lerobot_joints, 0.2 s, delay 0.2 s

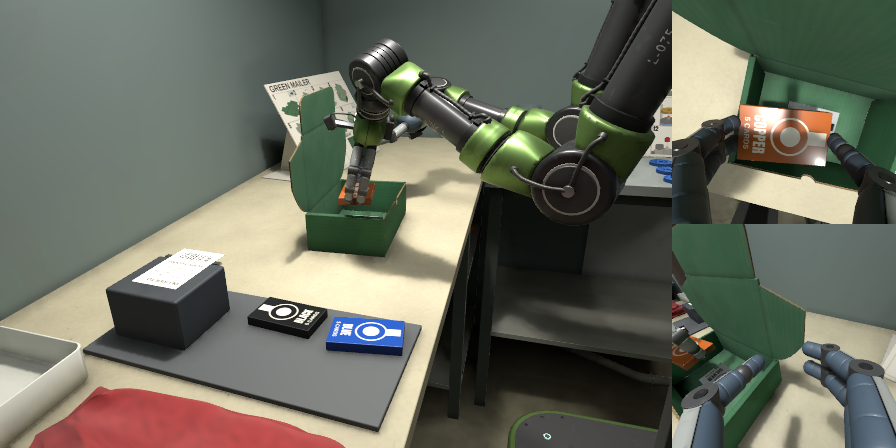R joints 21 8 97 77 -103 25, 607 -193 153, 75 56 -34, 60 -80 0, 40, tips 0 -29 146, 12 28 147, -12 28 147. L joints -18 14 107 29 -90 122, 561 26 113, 20 5 -98, 19 -98 -1, 93, tips 0 55 146, 12 -54 147, -12 -55 147. Torso joints 605. Base. Camera 294 880 393, 32 -87 -37, -94 -33 -4
{"right_j1.pos": 21.1, "right_j2.pos": 7.6, "right_j3.pos": 97.2, "right_j4.pos": 77.2, "right_j5.pos": -103.1, "right_j6.pos": 25.0, "right_grip.pos": 32, "right_thumb_x.pos": 0.0, "right_thumb_y.pos": -29.3, "right_thumb_z.pos": 145.8, "right_index_x.pos": 11.5, "right_index_y.pos": 28.1, "right_index_z.pos": 146.6, "right_middle_x.pos": -11.5, "right_middle_y.pos": 28.4, "right_middle_z.pos": 146.8, "left_j1.pos": -17.8, "left_j2.pos": 13.9, "left_j3.pos": 106.5, "left_j4.pos": 28.8, "left_j5.pos": -89.9, "left_j6.pos": 122.2, "left_grip.pos": 74, "left_thumb_x.pos": 0.0, "left_thumb_y.pos": 55.4, "left_thumb_z.pos": 145.6, "left_index_x.pos": 11.5, "left_index_y.pos": -54.4, "left_index_z.pos": 146.6, "left_middle_x.pos": -11.5, "left_middle_y.pos": -54.6, "left_middle_z.pos": 146.5, "t1.pos": 604.9, "forward.pos": 0.0, "left.pos": 0.0, "turn_left.pos": 0.0}

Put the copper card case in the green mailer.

{"right_j1.pos": 21.1, "right_j2.pos": 7.6, "right_j3.pos": 97.4, "right_j4.pos": 77.1, "right_j5.pos": -103.1, "right_j6.pos": 24.9, "right_grip.pos": 32, "right_thumb_x.pos": 0.0, "right_thumb_y.pos": -29.9, "right_thumb_z.pos": 146.0, "right_index_x.pos": 11.5, "right_index_y.pos": 27.7, "right_index_z.pos": 146.5, "right_middle_x.pos": -11.5, "right_middle_y.pos": 28.8, "right_middle_z.pos": 146.6, "left_j1.pos": -22.2, "left_j2.pos": 15.8, "left_j3.pos": 93.1, "left_j4.pos": 31.4, "left_j5.pos": -81.3, "left_j6.pos": 113.2, "left_grip.pos": 62, "left_thumb_x.pos": 0.0, "left_thumb_y.pos": 41.0, "left_thumb_z.pos": 146.4, "left_index_x.pos": 11.5, "left_index_y.pos": -42.3, "left_index_z.pos": 147.3, "left_middle_x.pos": -11.5, "left_middle_y.pos": -42.8, "left_middle_z.pos": 147.3, "t1.pos": 604.9, "forward.pos": 0.0, "left.pos": 0.0, "turn_left.pos": 0.0}
